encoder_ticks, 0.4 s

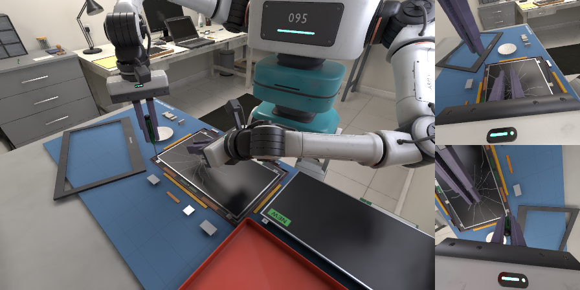R joints 118 37 -127 91 -67 72 168, 506 -233 105, 0 0 -100, 82 -58 0, 13. L joints 56 19 -69 84 -76 52 -57, 441 -140 61, -14 -86 -50, -99 16 0, 14. Torso joints 354. Base. Camera 801 195 443, -65 -46 -61, -56 83 -2
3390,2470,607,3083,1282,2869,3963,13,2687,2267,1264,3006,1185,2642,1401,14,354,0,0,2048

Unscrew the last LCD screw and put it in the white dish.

3386,2469,605,3083,1279,2864,3969,0,2687,2266,1264,3006,1185,2642,1401,14,354,0,0,2048
